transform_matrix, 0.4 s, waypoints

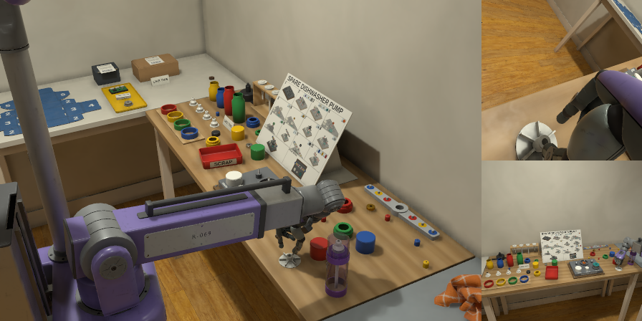R 525 164 891, 0 0 -100, -62 79 0, 12, tips 15 26 122, 15 69 123, 6 37 87, -8 31 78, -18 32 71. Base. Camera 101 -940 1856, 23 84 -50, 96 -29 -5
matrix: -0.785 -0.619 0.001 0.525 -0.619 0.785 0.004 0.164 -0.004 0.003 -1.000 0.891; gripper: 0.012; thumb: 0.015 0.026 0.122; index: 0.015 0.069 0.123; middle: 0.006 0.037 0.087; ring: -0.008 0.031 0.078; little: -0.018 0.032 0.071
base: 0.000 0.000 0.000

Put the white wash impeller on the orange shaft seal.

matrix: -0.712 -0.702 0.005 0.529 -0.702 0.712 0.004 0.163 -0.006 -0.001 -1.000 0.863; gripper: 0.005; thumb: 0.015 0.031 0.122; index: 0.016 0.064 0.122; middle: 0.006 0.036 0.087; ring: -0.009 0.032 0.077; little: -0.018 0.033 0.071
